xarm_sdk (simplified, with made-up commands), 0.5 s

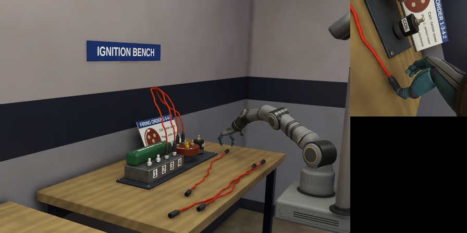R 608 -377 54, 10 -35 -93, 98 18 3, 42, tips 12 12 105, 18 67 105, 4 67 105. Base. Camera -188 1631 556, 48 -86 -16, -87 -50 3
arm.set_servo_cartesian([608.5, -377.4, 53.8, 178.0, 21.1, 99.9])
arm.set_gripper_position(443)
arm.move_thumb(12.5, 12.2, 104.5)
arm.move_index(17.8, 66.8, 105.2)
arm.move_middle(3.7, 66.9, 105.3)
base.move(0.0, 0.0, 0.0)

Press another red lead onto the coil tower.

arm.set_servo_cartesian([610.1, -383.7, 14.4, 178.0, 21.1, 98.4])
arm.set_gripper_position(274)
arm.move_thumb(12.6, 19.9, 104.6)
arm.move_index(17.8, 57.7, 105.3)
arm.move_middle(3.7, 57.7, 105.3)
base.move(0.0, 0.1, 0.0)
